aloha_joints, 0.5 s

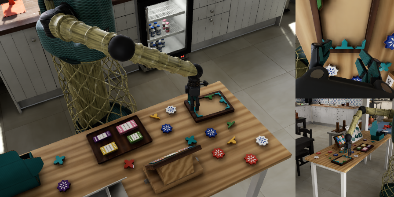R joints 99 4 49 85 -78 -53 30, 748 116 851, 4 -4 -100, 70 -71 6, 80. Torso joints 764. Base. Camera 1426 -950 2134, -50 51 -70, 75 66 -6
[1.733, 0.067, 0.859, 1.487, -1.360, -0.926, 0.524, 0.72, 0.764, 0.000, 0.000, 0.000]

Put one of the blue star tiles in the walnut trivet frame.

[1.778, 0.264, 0.783, 1.665, -1.410, -0.851, 0.684, 0.72, 0.765, 0.000, 0.000, 0.000]
